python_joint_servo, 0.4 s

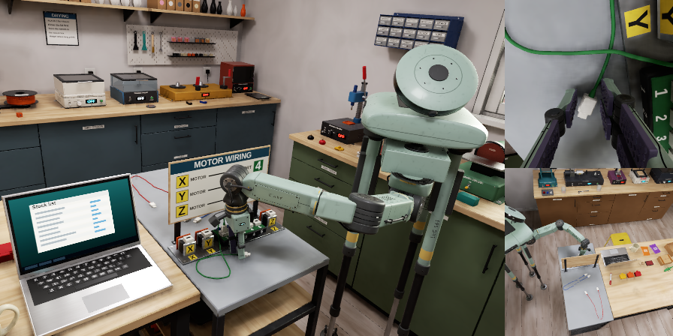R joints 18 104 91 75 72 98 -43, 548 -475 25, -7 10 -99, -76 -65 -1, 28. Torso joints 619. Base. Camera 1481 -187 704, -89 -26 -38, -31 95 9
arm.servo_j([0.310, 1.816, 1.590, 1.302, 1.253, 1.717, -0.757])
arm.gripper.move(0.028)
torso.move(0.619)
base.move(0.000, 0.000, 0.000)

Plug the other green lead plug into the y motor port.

arm.servo_j([0.350, 1.800, 1.595, 1.242, 1.256, 1.772, -0.553])
